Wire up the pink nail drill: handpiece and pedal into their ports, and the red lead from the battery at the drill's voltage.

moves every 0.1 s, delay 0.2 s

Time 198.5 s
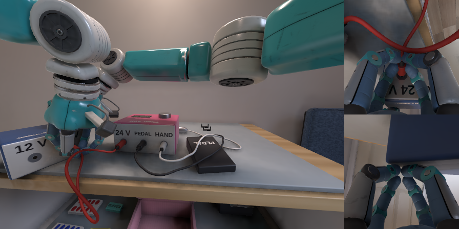C512 R423516329425564486477454414009t500489623i509500623m500511623r489500623e529482309 L448529308469593518521525405010t500509621i508500621m500486622r485500622e398460274

Ri512500504 L491500506
hold
Ri513500504 L493499504
L494499504
Ri514500504 L496499503
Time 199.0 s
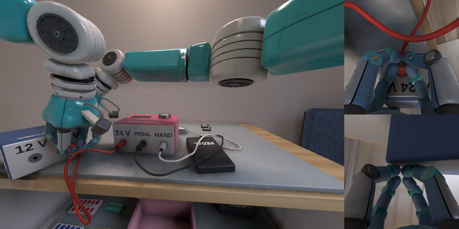C512 R423516329424564486477454414009t500489623i509500623m500511623r489500623e529482309 L447529308470594518520525405010t500509621i509500621m500486622r485500622e397460274

L498499501501499501500
L500499500
Ri515500504 L501499500
hold
R501506500
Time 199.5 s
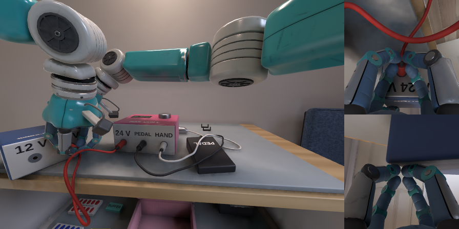C512 R423516329425564486477454414009t500489623i509500623m500511623r489500623e529482309 L447529308469593518521526406010t500509621i508500621m500486622r485500622e398460274

Ri515500505
L500499500
R501504500i516500505 Lt500489493i483500489m500519489r519500489
R501501500i516500505 Lt500499498i496500496m500508495r508500495
R501495500i516500505 L500498500t500511501i511500501m500495500r495500500
R502488499i515500505 Lt500515502i516500502m500490501r490500501
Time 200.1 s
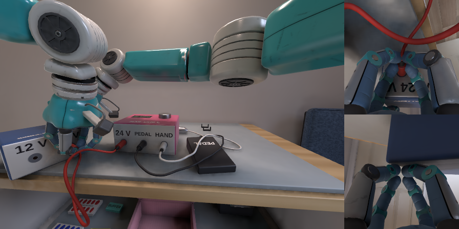C512 R423516329425564486477454414009t500489623i510500622m500511623r489500623e529482309 L447529308469593518521526406010t500509621i509500621m500486622r485500622e398460274

R505478498 L502494498t500516502i517500502m500489502r489500502
R509468497i500500501 L504487494t500508501i509500501
R517466495i490500497e519480511 L502477488501500498500t500502500m500497500r497500500
R526470493t500501500i488500496e529481514 L496469480502501495500m500499500
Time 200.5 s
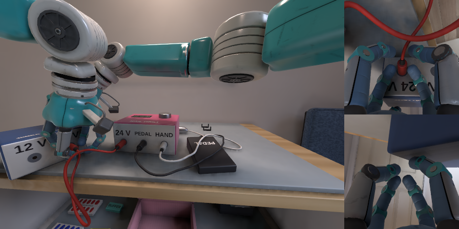C512 R424509329425564486477454414009t500489623i524500627m500511623r489500623e532477311 L448527308469593518521526406035t500525623i524500623m500477623r476500623e398458273

R532475491i491500496e536485514 L484469474504502491500r501500500
R535479491i495500498 L470477470506502486500
R535483490 L459485470508503482500
R535486489 L455492472508504481500
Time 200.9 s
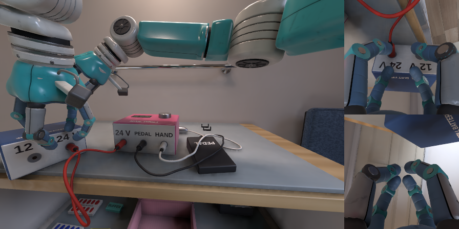C512 R436497326425564486477454414008t500490623i513500624m500511623r489500623e547470317 L443515299479595524522528407037t500525623i525500623m500475623r475500623e383452260

R537489488 L453499479508503481500e446517410
R538492488 L451508491508503481500e463515410
R538493488 L451517502508503484500e480507425
R539494487 L459524510507502488500
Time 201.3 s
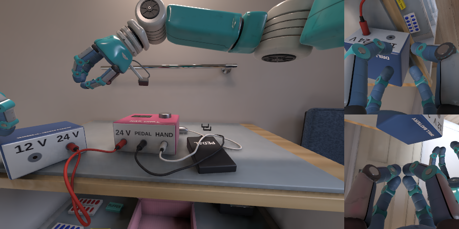C512 R450492322424564486477454414008t500490623i511500623m500511623r489500623e560468319 L427513289505594535526532409037t500525623i525500623m500475623r475500623e363456232

R539494487e538494496 L473526513504501492500
R538494488 L489524512
R534494489 L500517508
R528496491 L502507504501500500500
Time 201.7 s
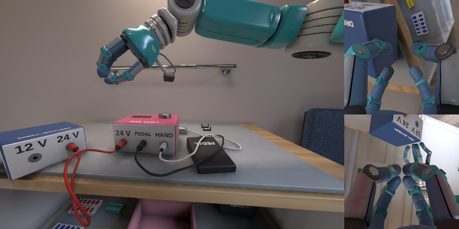C512 R469489316424564486477454414008t500490623i511500623m500511623r489500623e582465318 L410524292525587543530535411037t500525623i525500623m500475623r475500623e358461211

R518496493
R508498496
hold
hold
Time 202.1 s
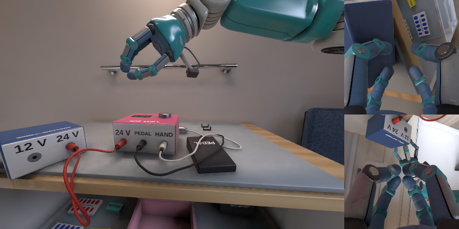C512 R480488313424564486477454414008t500490623i511500623m500511623r489500623e591465316 L410528294525586543530536411037t500525623i525500623m500475623r475500623e357462213

hold
R500498499
hold
L500498499
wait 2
